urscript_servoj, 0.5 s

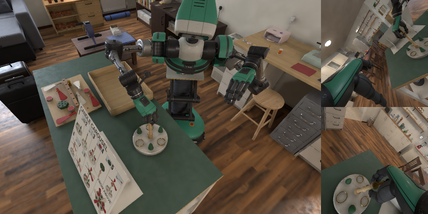R joints 129 54 -105 85 118 -64 -26, 605 -218 189, 0 -2 -100, 60 80 -2, 20, tips 15 29 124, 23 64 125, 6 64 125, -10 40 66, -21 39 60. L joints 78 38 -20 115 63 -90 0, 556 148 309, 42 -6 -90, -65 67 -35, 96, tips 15 12 123, 21 -106 124, 4 -106 125, -13 -107 122, -28 -104 102. Torso joints 155. Base. Camera 1109 -154 834, -67 -2 -74, -5 100 2
servoj([2.2546, 0.9464, -1.8251, 1.4819, 2.0626, -1.1193, -0.4604]) # right
rq_move(202) # right
set_thumb([0.015, 0.029, 0.124]) # right
set_index([0.023, 0.064, 0.125]) # right
set_middle([0.006, 0.064, 0.125]) # right
set_ring([-0.010, 0.040, 0.066]) # right
set_little([-0.021, 0.039, 0.060]) # right
servoj([1.3558, 0.6679, -0.3520, 1.9994, 1.1023, -1.5698, 0.0084]) # left
rq_move(0) # left
set_thumb([0.015, 0.012, 0.123]) # left
set_index([0.021, -0.106, 0.124]) # left
set_middle([0.004, -0.106, 0.125]) # left
set_ring([-0.013, -0.107, 0.122]) # left
set_little([-0.028, -0.104, 0.102]) # left
set_torso([0.155])
set_base([0.000, 0.000, 0.0000])

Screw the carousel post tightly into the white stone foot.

servoj([2.1051, 0.7461, -1.6862, 1.0762, 2.3248, -1.5217, -1.2264]) # right
set_little([-0.021, 0.039, 0.059]) # right
servoj([1.3607, 0.6669, -0.3521, 2.0008, 1.1030, -1.5735, 0.0111]) # left
